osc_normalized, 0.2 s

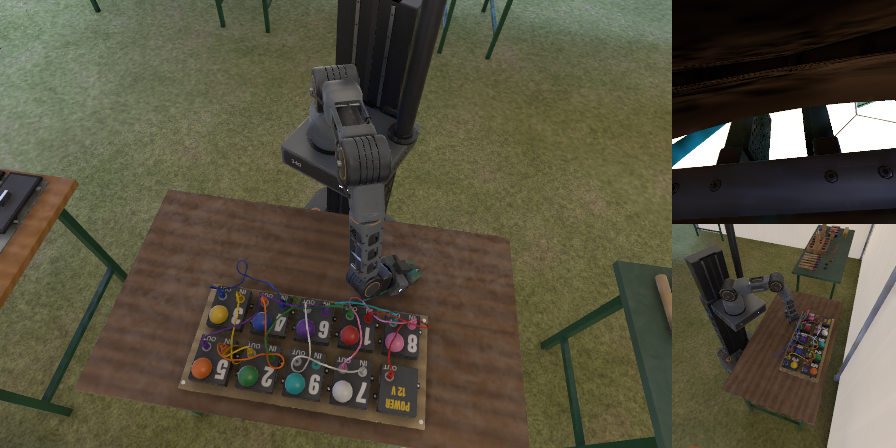R 234 384 28, -74 45 -50, -52 -85 0, 27. Base. Camera 785 444 1058, -46 -27 -84, -54 84 3

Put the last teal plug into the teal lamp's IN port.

[-0.001, 0.003, -0.017, 0.000, 0.000, 0.000, 0.43, 0.000, 0.000, 0.000]
